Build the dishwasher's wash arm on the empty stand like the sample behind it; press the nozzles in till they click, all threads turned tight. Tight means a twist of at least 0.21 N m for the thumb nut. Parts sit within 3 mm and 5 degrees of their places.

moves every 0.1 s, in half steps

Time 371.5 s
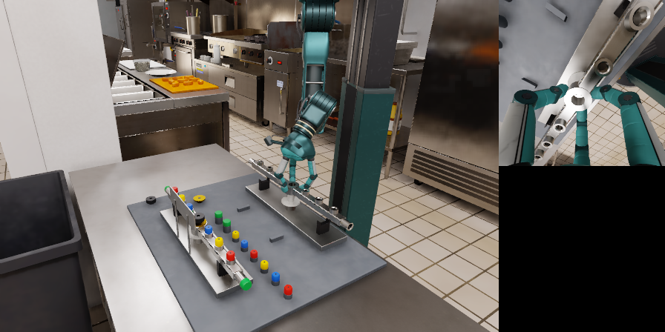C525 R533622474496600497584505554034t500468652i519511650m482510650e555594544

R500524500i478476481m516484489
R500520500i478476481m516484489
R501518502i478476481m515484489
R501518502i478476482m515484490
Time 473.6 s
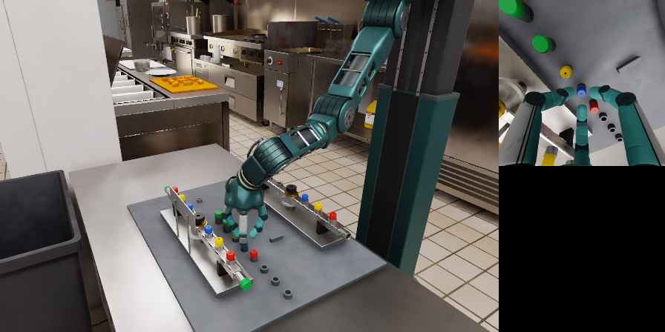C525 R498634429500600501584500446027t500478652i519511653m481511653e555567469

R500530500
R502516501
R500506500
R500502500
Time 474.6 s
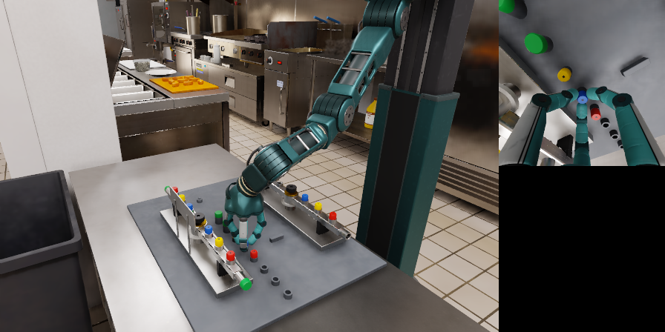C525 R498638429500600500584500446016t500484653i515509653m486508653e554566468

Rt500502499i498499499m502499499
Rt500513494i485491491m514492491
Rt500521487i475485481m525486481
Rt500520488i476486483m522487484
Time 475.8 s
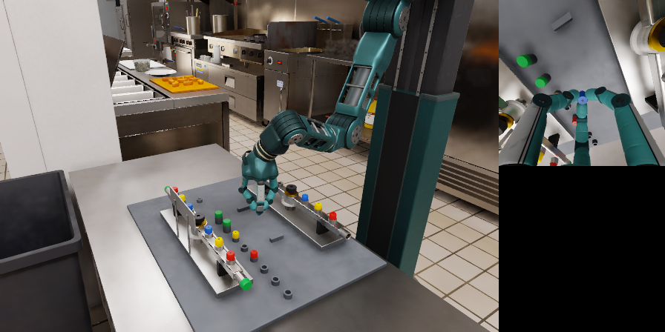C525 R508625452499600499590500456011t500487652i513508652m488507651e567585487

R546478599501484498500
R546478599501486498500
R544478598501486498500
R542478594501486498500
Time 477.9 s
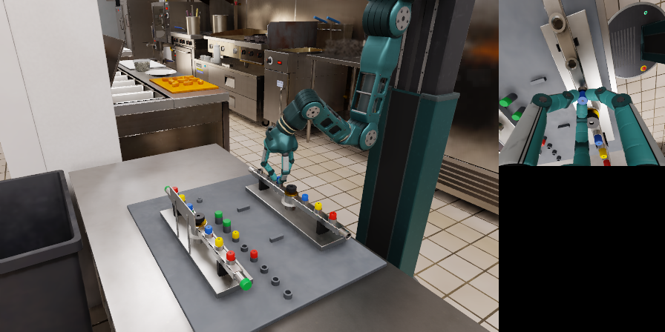C525 R523621486500600501596500473011t500487651i513508651m488507651e587596512

R500526500t500528481i466479471m531481474
R500528500t500529480i465480470m534481470
R500530500t500530479i464479469m534480469
R500528500i463479467m535480468
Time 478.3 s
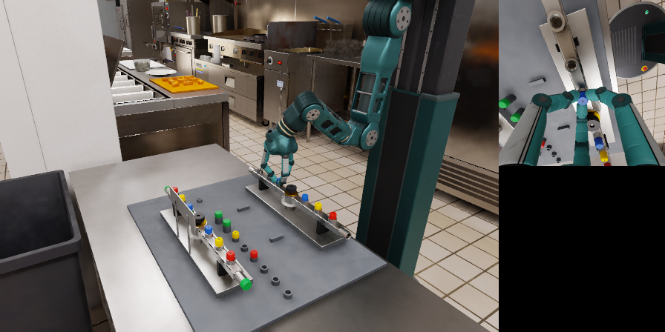C525 R523623486500600501596500473010t500488651i513508651m489507650e588596513

R500520500t500531478i462478466m536479467
R500508500t500532477i462478465m537479466
R500498500
R500496500
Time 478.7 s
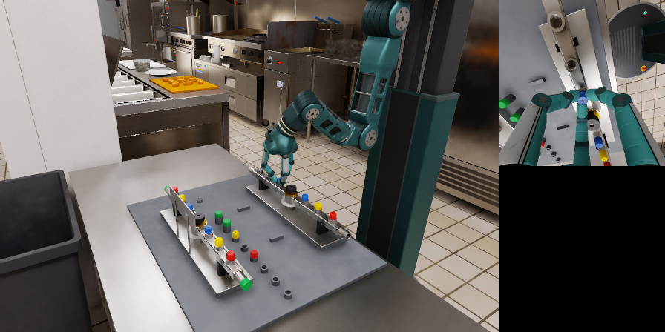C525 R523622485501600502596500473010t500488651i513508651m489507650e588596512

hold
Rt500527482i466481472m532481473
Rt500524485i470483477m529483477
Rt500520489i475485483m524486483
Rt500507496i491495495m509495495
Rt500500499i500500499m500500499
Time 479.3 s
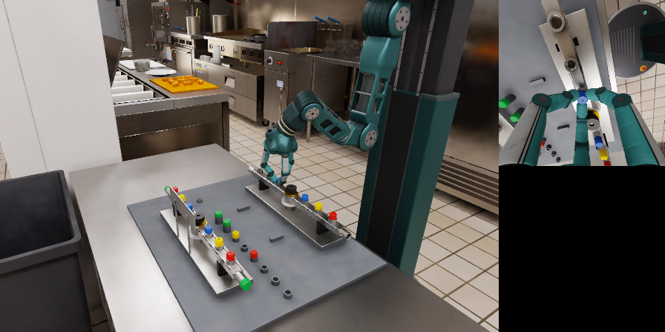C525 R523622485501600502596500473012t500487652i514508652m488507651e588596512

Rt500499500i501500500m499500500
Rt500499500i501500500m499500500
Rt500499500i501501500m499501500
Rt500497499i503502499m497502499
Rt500497499
Rt500497500i502501500m498501500
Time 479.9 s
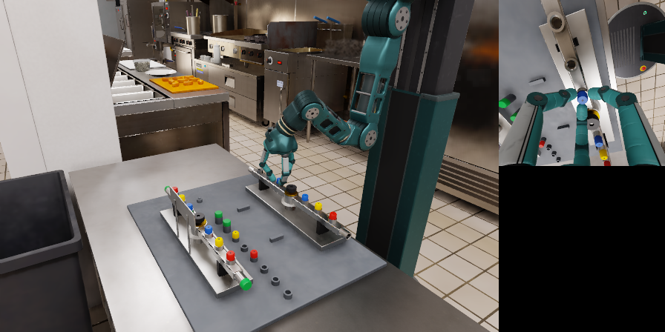C525 R523622486501600502596500473022t500481651i518510651m484509651e588596512

Rt500497501m498501501
R500496500t500497501i501501501m498501501
R499474497m498501501
R492456490m498501501
R475472462500502500500
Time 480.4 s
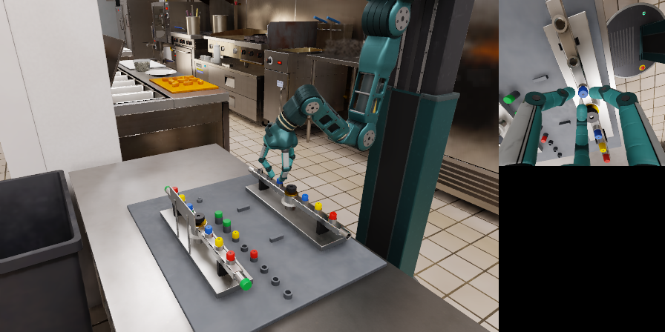C525 R523617485501600501596500473026t500479652i519511652m482511652e585595510

R457498434500504500500
R447516420500504500500t500499500
R443524418
R445526419497504501500
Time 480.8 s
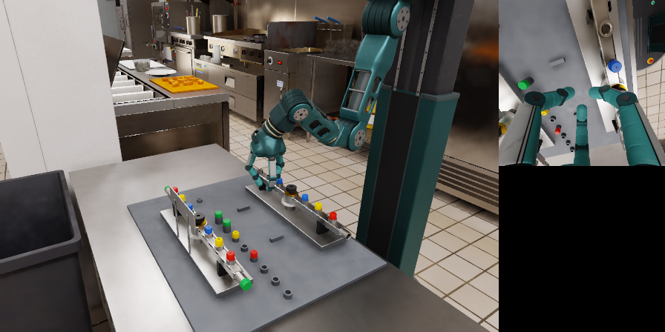C525 R512619469501600502596500471027t500478652i519511652m481511652e574591500

R445526419
R445526419499504502500
R445526419499504502500
R445528419498504503500
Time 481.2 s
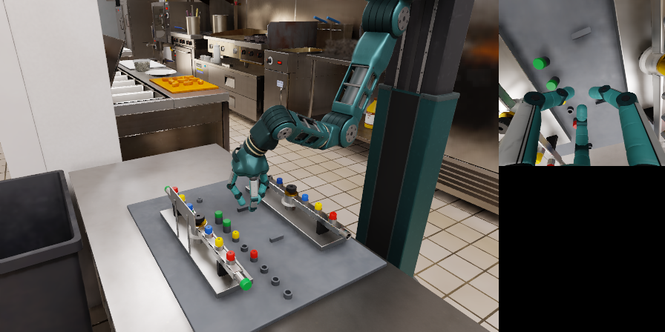C525 R500625451501600501595499468027t500478652i519511652m481511652e563583487

R450532427
R466542449497502501500
R482552476
R494546494
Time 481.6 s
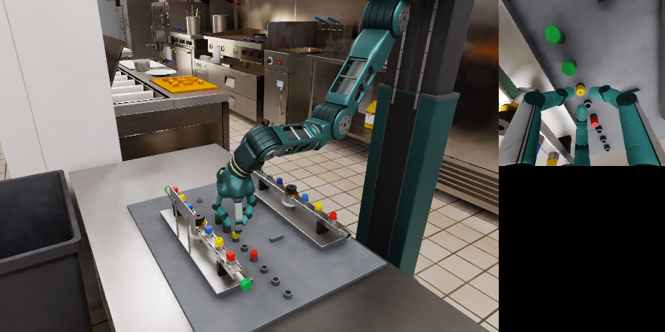C525 R492634439501600501594499466027t500478652i519511652m481511652e556575479

R500532500
R500518500499500502500
R500508500
hold
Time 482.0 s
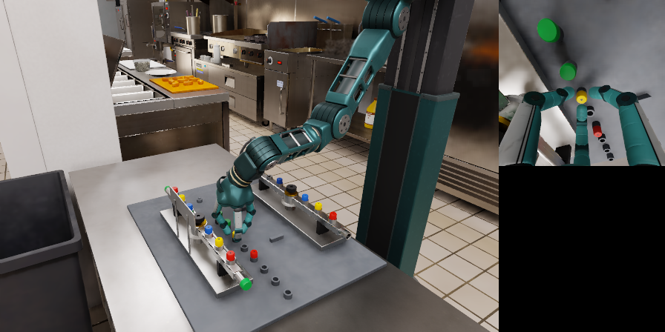C525 R492638439500600500594500466027t500478652i519511652m481511652e556574479

hold
hold
Rt500505500i496498500m504498500
Rt500510500i492495500m508495500
Rt500508497i490494495m511494495
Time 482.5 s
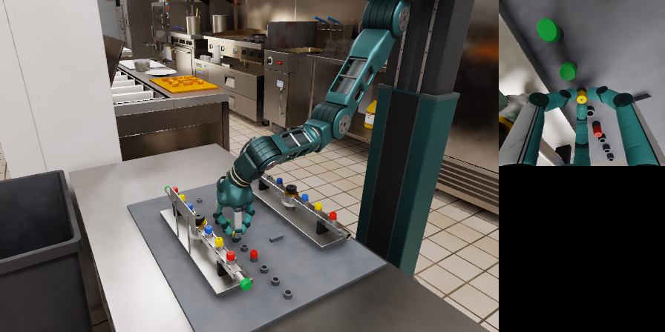C525 R492639439500600500594500466016t500484652i514508652m486508652e556575479

Rt500501500i499500500m501499500
Rt500508497i490494495m510494495
Rt500521489i475485483m526485483
Rt500532478i462478466m538478465
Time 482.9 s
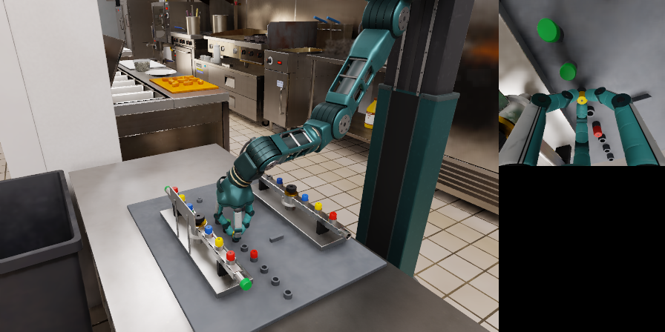C525 R492639439500600500594500466011t500486651i512507651m488507651e556575479

Rt500533476i461478463m539477462
R501488503t500532477i462478464
R502464504
R510452521500502500500
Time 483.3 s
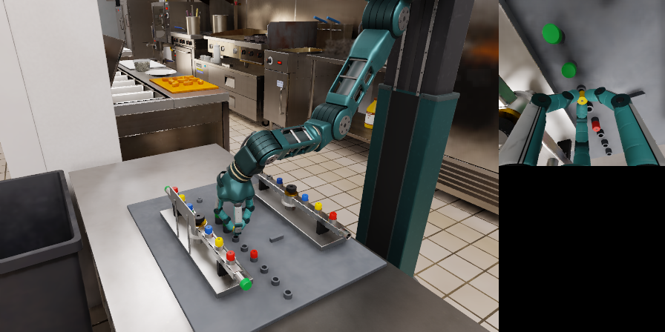C525 R492635440500600500594500466011t500487651i512507651m488507651e556575479

R522456550
R532466576500504500500
R536474585
R536478588501504498500
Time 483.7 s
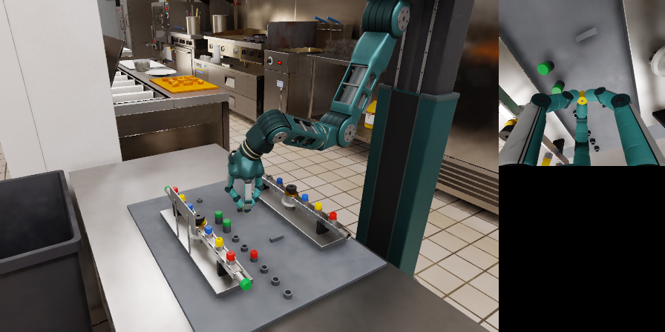C525 R499626456499600499593500463010t500487651i512507651m488507651e563584490

R536480588501504498500
R537480586501504498500
R537480586501504498500
R537480586503504499500
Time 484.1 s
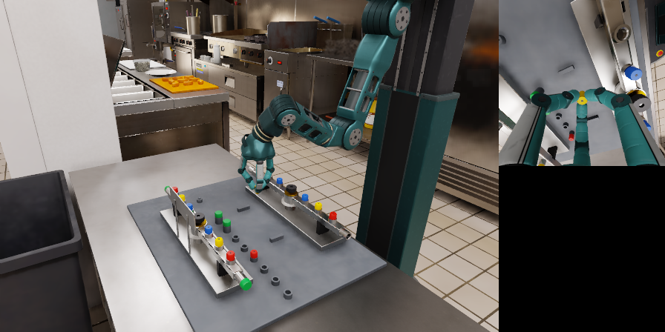C525 R507622475500600499592500460010t500487651i512507651m488507651e572591501

R537480586502504501500
R535482582500504500500
R533482578501504498500
R526486562
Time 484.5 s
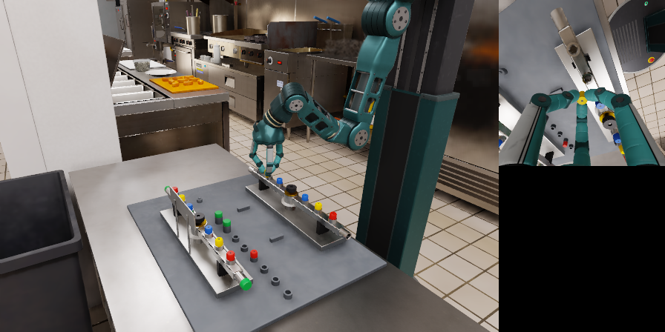C525 R514618491500600499591500458010t500487651i512507651m488507651e580594510

R518490542
R509496523
R503498509
hold
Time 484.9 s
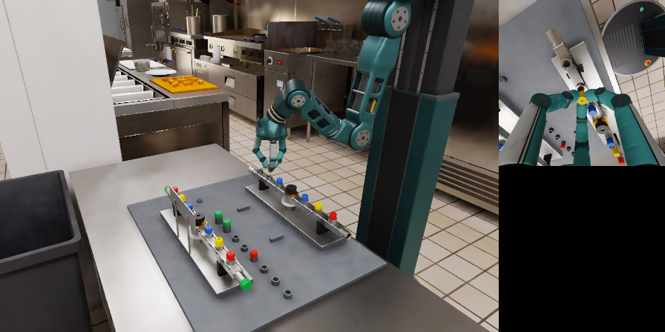C525 R517616498500600500591500458010t500487651i512507651m488507651e583595512

R500500500500502500500
hold
hold
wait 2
R496508500501500498500
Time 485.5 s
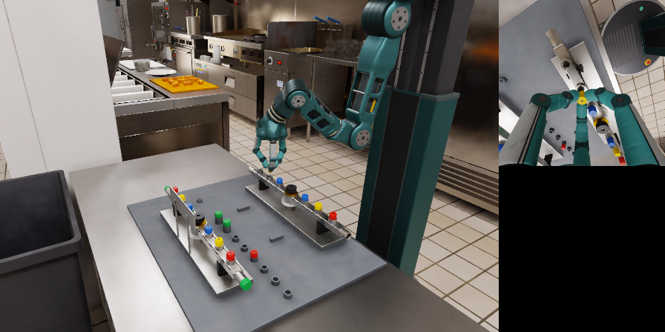C525 R517616497500600500590500457010t500487651i512507651m488507651e583595512

R494518498
R496522500501500498500
R500522500
R500520500
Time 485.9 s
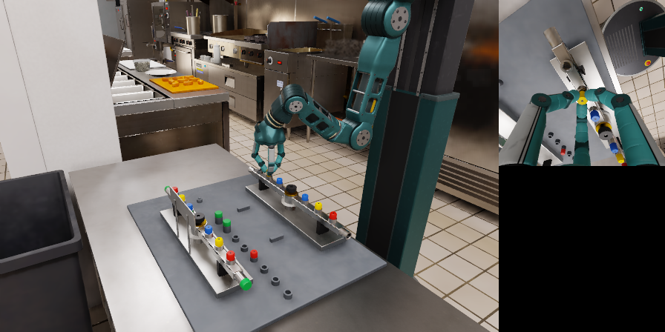C525 R516620497501600501590499457010t500487651i512507651m488507651e584595513

R502522501
R502526501
R500528500
R500530500
